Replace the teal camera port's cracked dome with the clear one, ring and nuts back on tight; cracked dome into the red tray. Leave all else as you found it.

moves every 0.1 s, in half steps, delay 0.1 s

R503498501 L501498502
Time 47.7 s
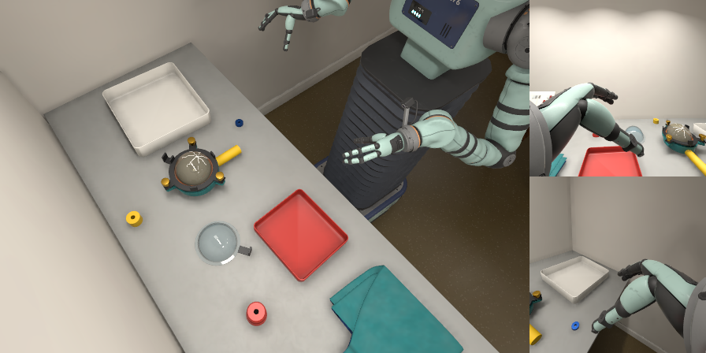C561 R509661454454583470431488572081t513490603i518589604m503590605e515602510 L556669364417552520546544577081t513510603i518411604m503411605e666696379

B504498503
R501496502 L503496501 B514494511
B527488522
B539483531
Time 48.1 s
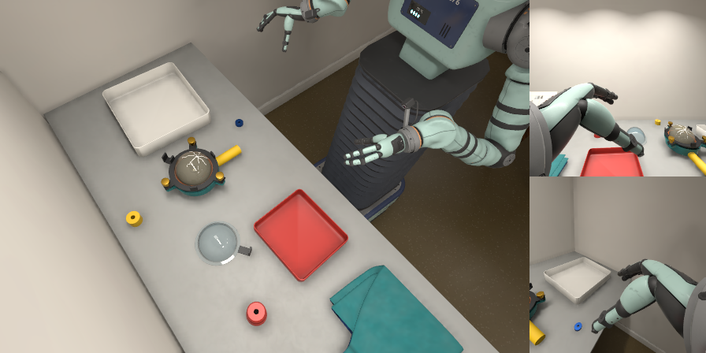C561 R506660451454583469430487570081t513490603i518589604m503590605e511602508 L556669362416551518544544578081t513510603i518411604m503411605e665696379

B548479537
B552477541
B553477542
B549479539
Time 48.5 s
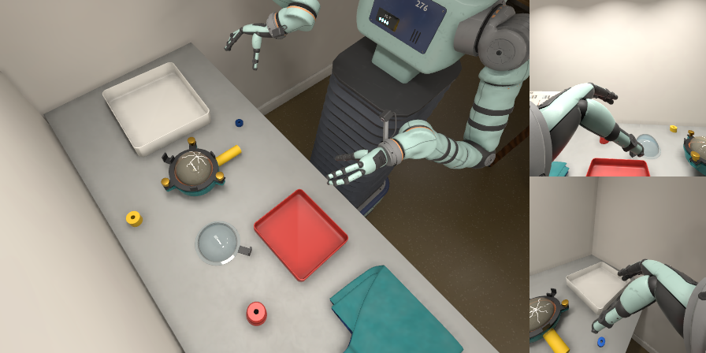C561 R483662431459584464422488561081t513490603i518589604m503590605e486602491 L542669348415552509535543583081t513510603i518411604m503411605e652695379

B541483533
B531487524
B518492514
hold
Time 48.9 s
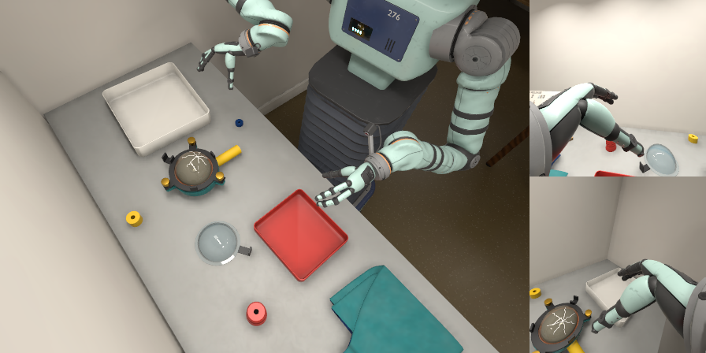C561 R469661414462584460417488554081t513490603i518589604m503590605e464602471 L536670337415552501528543586081t513510603i518411604m503411605e642695378

hold
hold
hold
hold
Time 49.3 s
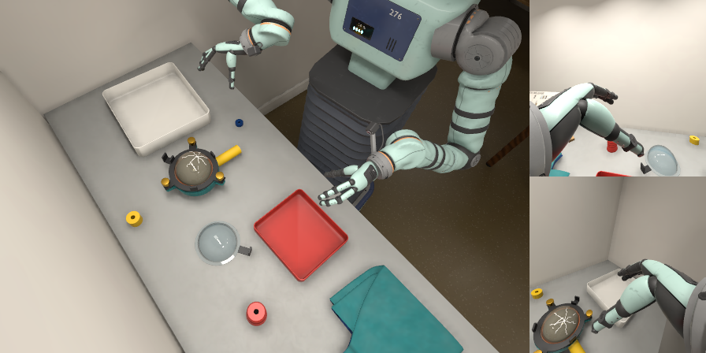C561 R470660415462583460417488554081t513490603i518589604m503590605e462602470 L537669338414552501527544586081t513510603i518411604m503411605e641696377

hold
hold
hold
hold
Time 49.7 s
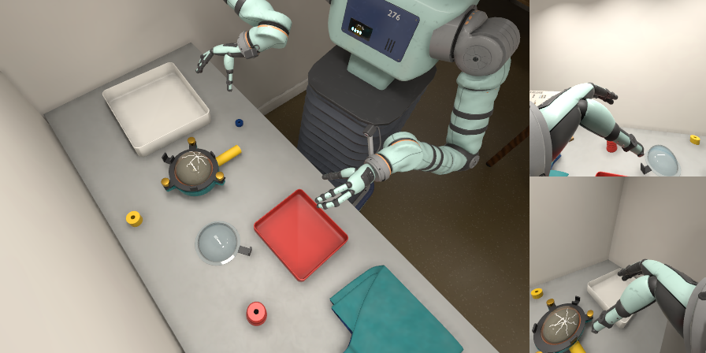C561 R469661414462584460417488554081t513490603i518589604m503590605e462602470 L536669337415552501527543586081t513510603i518411604m503411605e640695377

hold
hold
R499498498494504499500
R495496496486512497500
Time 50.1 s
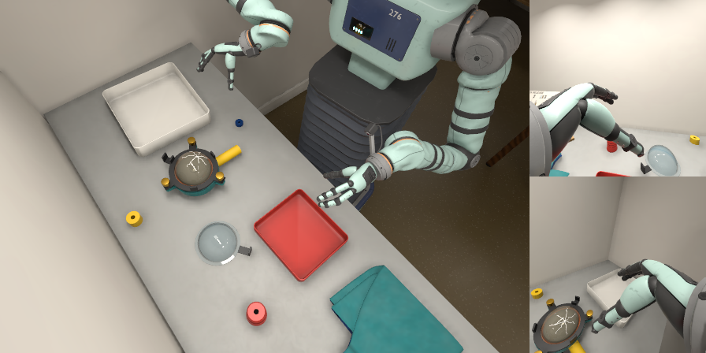C561 R469661414462583460417488554081t513490603i518589604m503590605e462602470 L537669337415552501527544586081t513510603i518411604m503411605e640695377

R493494497475520495500
R491492497462530494500e497512507
R487490495452538494500e497512507
R482492495444546492500e495512511
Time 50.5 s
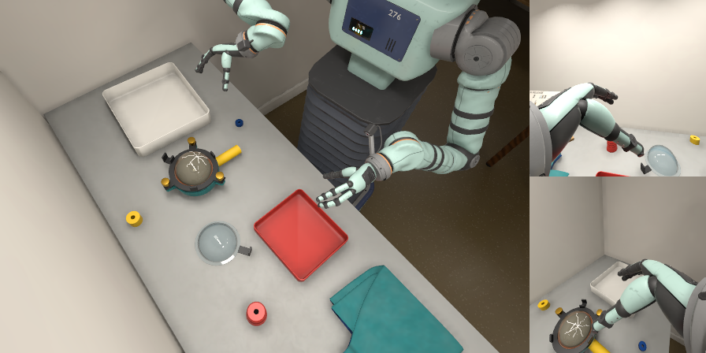C561 R467660412456574449428505570081t513490603i518589604m503590605e462603471 L536669337415552501527543586081t513510603i518411604m503411605e640695377

R478490496436556491500e497510509
R474488498427566489500e496510512
R472490502422572488500e496516515
R472490505416580487500e495514518
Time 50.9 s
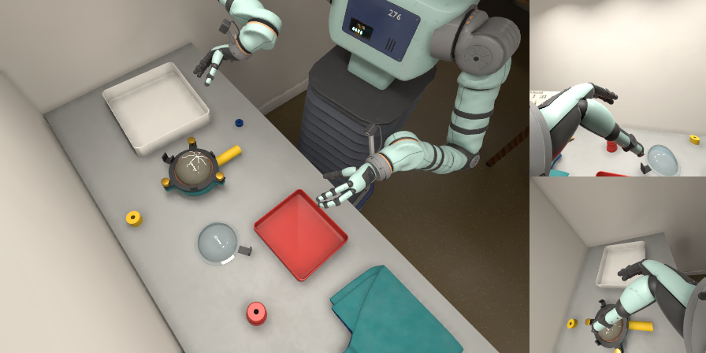C561 R462658411438553442460543581081t513490603i518589604m503590605e461605473 L536669337415552501527543586081t513510603i518411604m503411605e640696377

R472492509412588488500e496514515
R472496512409592487500e497516517
R473496514406598487500e496516522
R476502511405602485500e496518522
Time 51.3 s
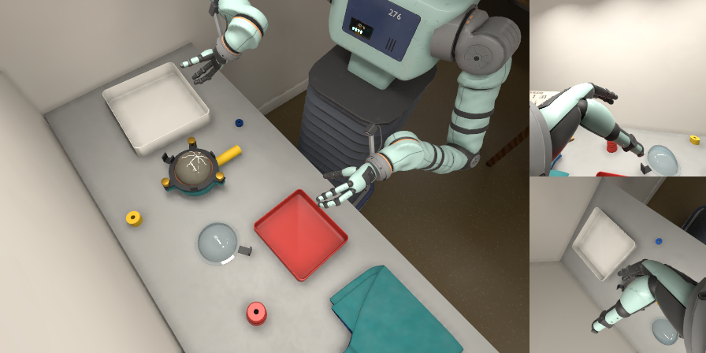C561 R453656414407525473515593534081t513490603i518589604m503590605e460608477 L536669337415552501527543586081t513510603i518411604m503411605e640695377

R480504509405604482500e497516524
R482504505409606480500e499510523
R483506500410606479500e499512523
R484504494413604480500e499514523
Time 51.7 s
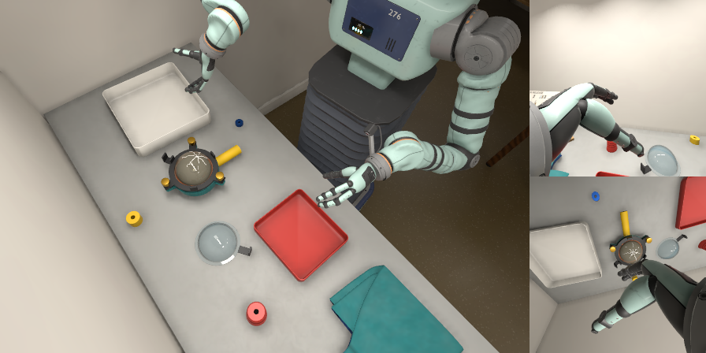C561 R448658417413539529520584449081t513490603i518589604m503590605e460611482 L536669337415552501527543586081t513510603i518411604m503411605e640695377

R486500490416600480500e500510522
R484496487420596479500e500510522
R481492484426592478500e500508522
R479488480432584479500e501504519
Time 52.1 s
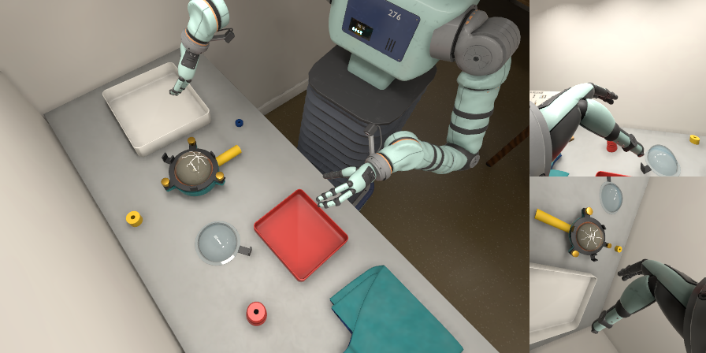C561 R445659415454576546472537411081t513490603i518589604m503590605e460614487 L536669337415552501527543586081t513510603i518411604m503411605e640696377

R479488480438576480500e500510514
R479484483444568482500
R478484486453560484500
R482484488458550485500
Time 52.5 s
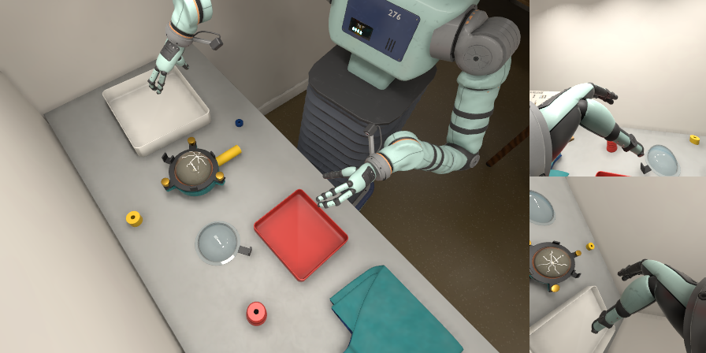C561 R441658410488597523428507431081t513490603i518589604m503590605e460615490 L536669337415552501527543586081t513510603i518411604m503411605e640696377

R484486491466538489500
R489486495475528493500
R493490497485518496500
R499494498493508497500
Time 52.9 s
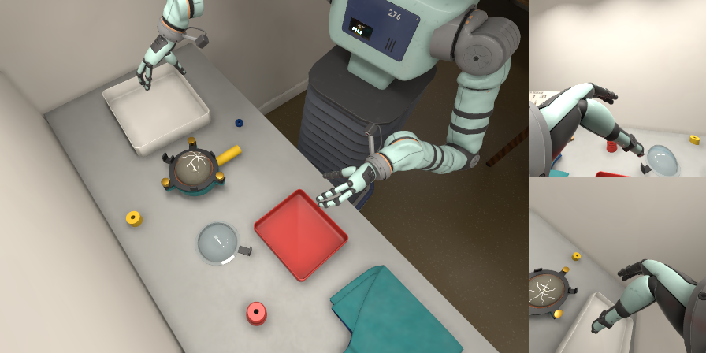C561 R438655407499600502412500452081t513490603i518589604m503590605e460615493 L536669337415552501527543586081t513510603i518411604m503411605e640696377

hold
hold
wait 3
R504494502
hold
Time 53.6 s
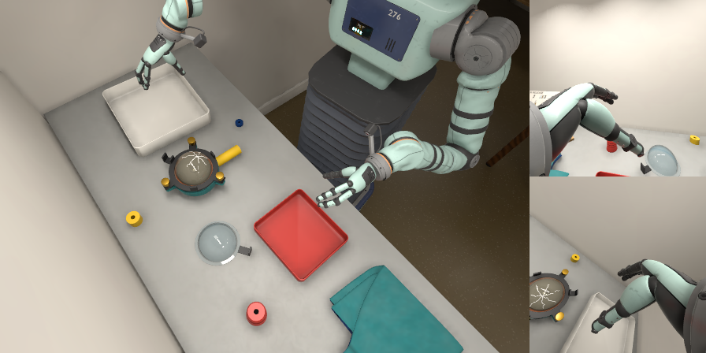C561 R438655407500600500411500454081t513490603i518589604m503590605e460615493 L536669337415552501527543586081t513510603i518411604m503411605e640696377

hold
R503496501
hold
R503498501t500502501i500498501m500498500 L499496503t500498501i500502501m500502500
R503508501t500507501i500493501m500492500 L488492518489506498500t500493501i500507501m500508500
R503520501t500511501i500489501m500488500 L474486537475516493500t500489501i500511501m500512500
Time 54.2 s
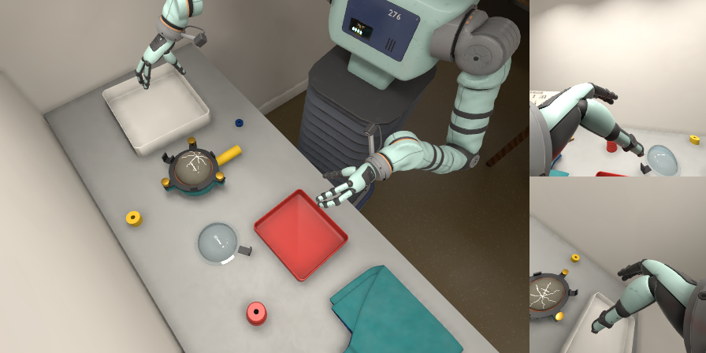C561 R438655407500600500411500454081t513490603i518589604m503589605e461615493 L536669337415552501527543586081t513510603i518411604m503411605e640696377

R503518501498502501500t500512500i500488500m500488500 L455478562460526488500t500488500i500512500m500512500
R503512501t500512500i500489500m500488500 L441472580451534485500t500495501i500502500m500501500
R503508501t500512500i500489500m500488500 L435472586447540483500t501475499i500515500m500508500
R503504501t500512500i500489500m500488500 L433474590447542483500t500497500i500503500m500504500
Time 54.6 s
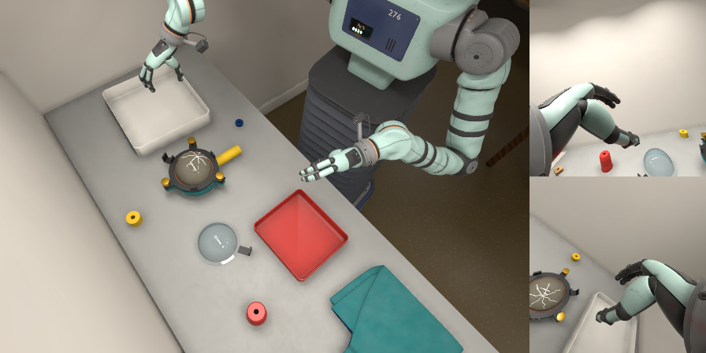C561 R438659407500600500411500454060t513503604i518575605m504576605e460616493 L527665350419559500545562565062t513498605i518424605m503423605e636693370

Rt500514499m500496499 L434480591448544485500t501480498i500513500m500508500
Rt500501500i500499500m500499500 L434490591447548483500t499507499i500498499m500502500e431434414
Rt500501500i500498500m500499500 L434502591450550481500t499507500i500497500m500499500e423424417
Rt502520495i500484496m500490498 L435512589453550481500m500498500e414420431
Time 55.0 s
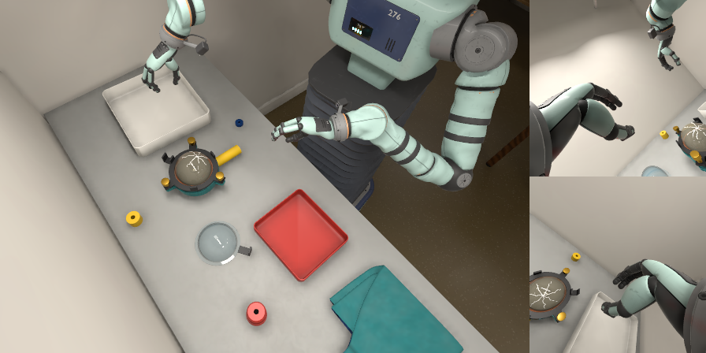C561 R438660407500600500411500454037t513516604i518565605m504567605e460617493 L512662369427568499567572518040t513484604i518433606m503428605e622683354

Rt500501500i500498500m500499500 L433522590454552483500t500506500m500499500e407414445
Rm500499500 L433532590456552482500
L434538591459554482500
L436540587460554481500
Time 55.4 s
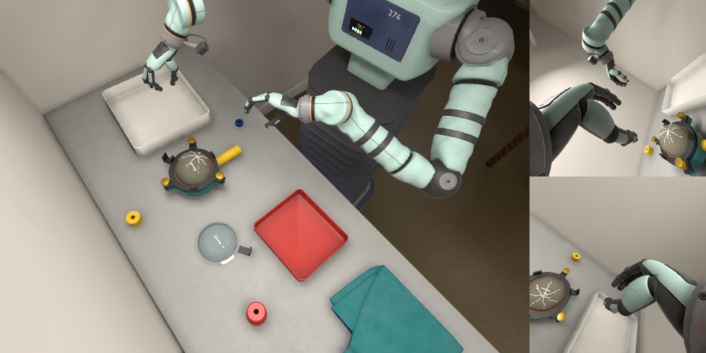C561 R438660407500600500411500454029t513521604i518560605m504563605e460617493 L497668389436577498573560467054t512494605i518428606m503427605e601666343

L449534571467546484500
L463524552478534489500
L478512535487522492500
L489504520492514496500
